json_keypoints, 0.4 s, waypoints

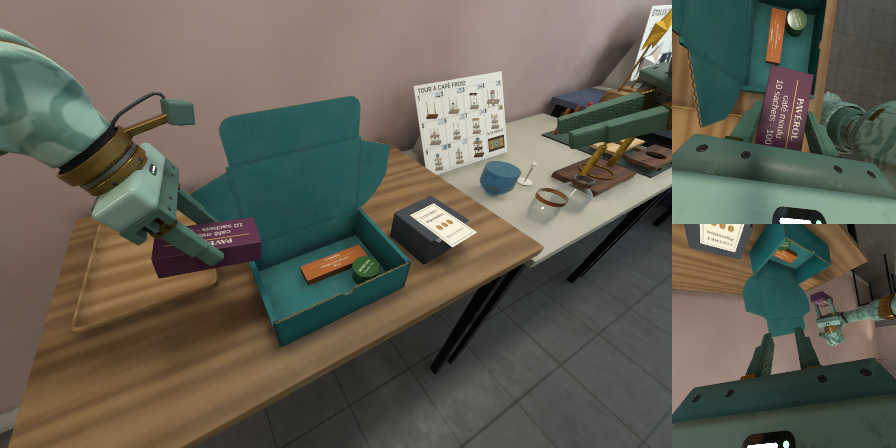R 574 -181 324, 1 89 -46, -100 0 -1, 30. L 406 244 203, 23 -36 -90, -80 -60 3, 57. Base. Head 14 42. Camera 203 20 455, 72 18 -67, 24 -97 0
{"right": {"points": [572.6, -287.9, 378.9, 598.7, -181.3, 324.5, 548.8, -181.1, 323.8]}, "left": {"points": [378.1, 286.8, 311.2, 374.9, 221.0, 203.8, 436.8, 266.9, 201.5]}, "base": [0.0, 0.0, 0.000], "head": [0.245, 0.735]}

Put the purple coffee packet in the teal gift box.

{"right": {"points": [572.7, -288.0, 378.9, 598.7, -181.3, 324.5, 548.8, -181.1, 323.9]}, "left": {"points": [438.7, 175.9, 209.2, 454.9, 100.8, 109.7, 511.5, 149.2, 110.3]}, "base": [0.1, -0.1, 0.000], "head": [0.246, 0.736]}
